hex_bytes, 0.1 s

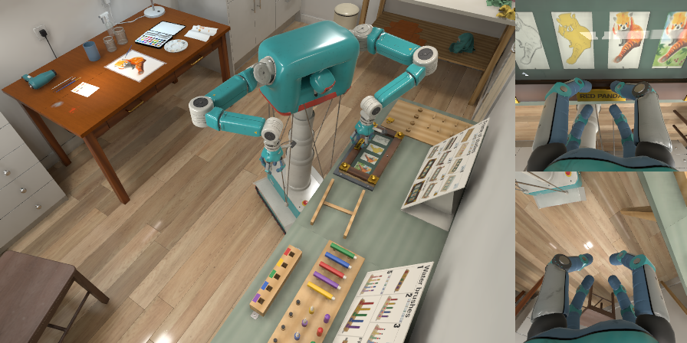R 16 1085 927, -1 100 0, -43 0 -90, 36, tips 0 -25 123, 25 0 123, 0 25 123, -25 0 123. L 439 1187 1163, -2 100 0, 17 1 -98, 41, tips 0 27 123, 27 0 123, 0 -27 123, -27 0 123. Base. Camera 1246, -3 77 64, 100 4 0

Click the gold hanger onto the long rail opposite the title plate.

800800800800800800B648008008008008008008008008008008008008307DE787800800800A8A80080080080C8007FD800800800800800800800800800
